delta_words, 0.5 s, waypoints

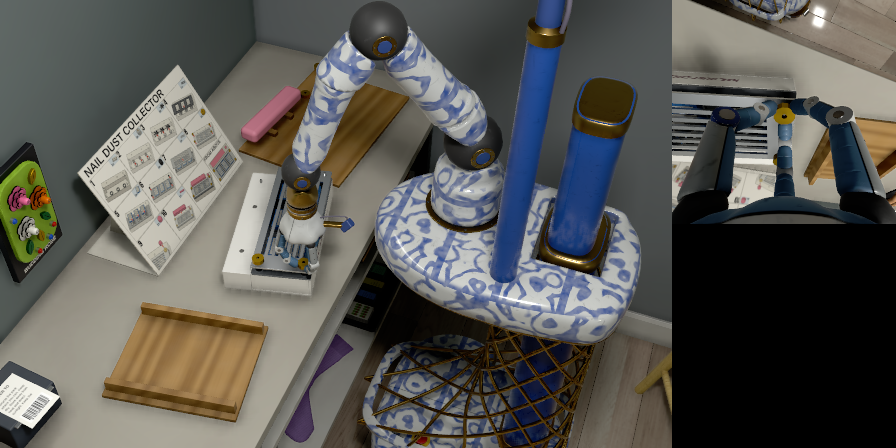R -83 1368 1255, -2 100 0, -57 -1 -82, 19, tips 0 -17 146, 16 7 145, -14 10 146. Base. Camera 1462, -1 71 71, 100 1 0

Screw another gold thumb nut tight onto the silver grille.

R up 2 away 1 tipnear 1 cw 61 close 15t500513494i483493491m515489491 B500500500
